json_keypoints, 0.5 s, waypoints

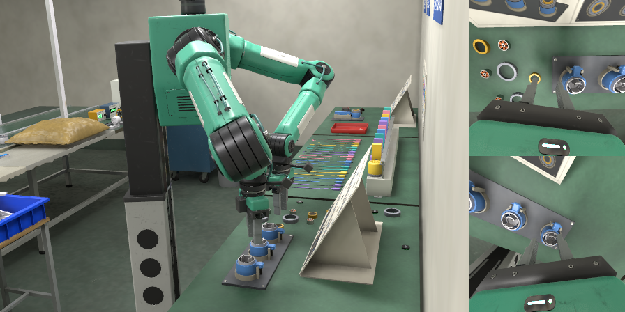R 201 -258 116, -1 1 -100, 31 -95 -1, 39. L 289 9 87, -1 -1 -100, -49 -87 1, 39. Base. Camera 195 -1530 684, -3 96 -26, 100 2 -5
{"right": {"points": [202.0, -259.1, 235.7, 191.8, -229.3, 116.1, 210.0, -286.0, 115.3]}, "left": {"points": [290.5, 10.1, 206.9, 275.1, -16.4, 87.2, 303.8, 35.1, 86.6]}, "base": [0.0, 0.0, 0.000]}

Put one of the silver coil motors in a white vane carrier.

{"right": {"points": [201.7, -259.2, 235.7, 191.6, -229.4, 116.2, 209.7, -286.0, 115.3]}, "left": {"points": [342.8, 174.6, 163.7, 316.8, 157.7, 44.0, 367.2, 188.5, 43.3]}, "base": [0.1, -0.2, 0.000]}
